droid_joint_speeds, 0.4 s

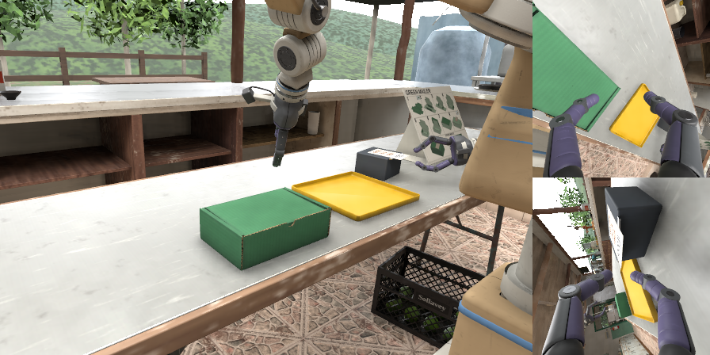R joints 35 63 -79 57 26 48 -97, 482 -432 888, 72 65 -25, -29 -5 -96, 26, tips 0 -21 146, 0 21 147. L joints 114 27 -125 111 -39 -16 -51, 490 143 990, 50 -27 -83, 62 -56 55, 66, tips 0 42 147, 0 -41 147. Torso joints 536. Base. Camera -102 648 1183, 74 -59 -32, -62 -79 4

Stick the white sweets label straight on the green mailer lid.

[0.15, -0.30, 0.01, -0.44, -0.14, 0.15, -0.02, 0.79, 0.000, 0.000, 0.000, 0.000, 0.000, 0.000, 0.00, 0.00, 0.00, 0.01, 0.00, 0.00, 0.00, 0.47, 0.000, 0.000, 0.000, 0.000, 0.000, 0.000, 0.000, 0.000, 0.000, 0.000]
